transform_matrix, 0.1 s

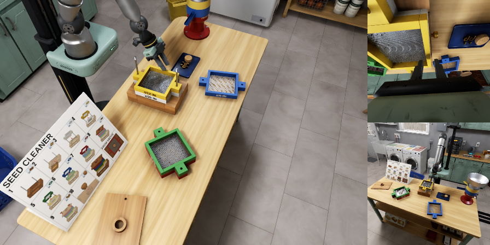R 489 48 143, 50 2 -86, -5 100 -1, 28. Base. Camera 953 -800 1052, -22 53 -82, 91 41 1
matrix: -0.862 -0.045 0.504 0.489 -0.043 0.999 0.016 0.048 -0.504 -0.008 -0.863 0.143; gripper: 0.028
base: 0.000 0.000 0.000

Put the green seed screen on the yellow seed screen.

matrix: -0.863 -0.046 0.504 0.490 -0.043 0.999 0.017 0.047 -0.504 -0.007 -0.864 0.167
